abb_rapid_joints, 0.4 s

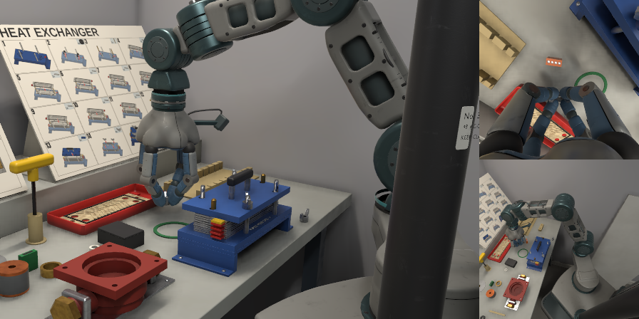R joints 35 -72 28 90 0 62 -86, 537 161 42, 0 0 -100, -54 84 0, 11, tips 0 -14 157, 15 0 156, 0 16 157, -15 0 157. Torso joints 527. Base. Camera -356 491 369, 85 -45 -26, -46 -89 5
MoveAbsJ [34.7,-71.6,27.6,89.9,0.1,62.2,-86.1], vmax, fine, tool0;
g_MoveTo 10.9;
Set_thumb [0.0,-13.7,156.6];
Set_index [15.0,0.0,156.3];
Set_middle [0.0,16.2,157.0];
Set_ring [-14.8,0.0,156.9];
Set_torso [526.5];
Set_base [0.0,0.0,0.0];

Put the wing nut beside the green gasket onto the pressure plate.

MoveAbsJ [34.5,-71.4,27.1,89.5,0.1,63.3,-86.2], vmax, fine, tool0;
g_MoveTo 0.0;
Set_thumb [0.0,-7.0,153.5];
Set_index [4.6,0.0,151.2];
Set_middle [0.0,4.3,151.3];
Set_ring [-3.9,0.0,151.6];
